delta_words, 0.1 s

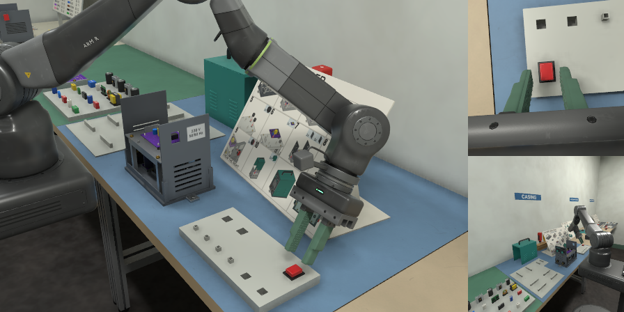R 110 477 616, -41 87 -29, -57 0 82, 32. Base. Camera 1339, 0 44 90, 100 0 0

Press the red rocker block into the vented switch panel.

R left 1 down 2 near 1 B500500500
